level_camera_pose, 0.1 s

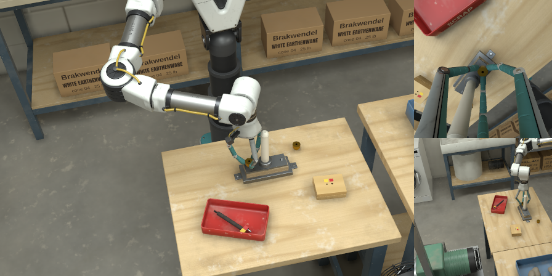R 8 1455 1237, 0 100 0, -33 0 95, 20, tips 0 -17 199, 14 7 199, -14 9 199. Camera 1519, -6 73 68, 100 8 0
R502864559500600500467500595020t500500500i500500500m500500500

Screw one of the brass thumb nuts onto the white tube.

R502863559501600500485500599006t500510497i485493495m513492495
